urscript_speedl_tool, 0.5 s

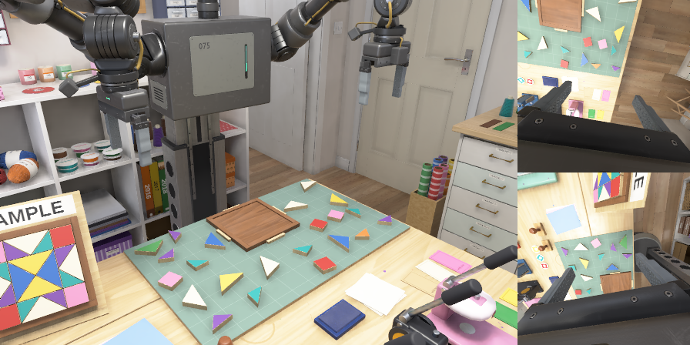R -250 281 706, 1 100 0, -69 0 73, 110. L 288 226 917, 0 100 0, 82 0 58, 110. Base. Camera 604, 0 42 91, 100 0 0

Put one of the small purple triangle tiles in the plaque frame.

speedl(in_tool([-0.057, 0.022, 0.078, 0.01, 0.03, -0.06]), a=5) # right
rq_move(93) # right
speedl(in_tool([-0.008, 0.023, 0.107, 0.00, 0.00, 0.52]), a=5) # left
rq_move(93) # left
set_base([0.000, 0.000, 0.000])
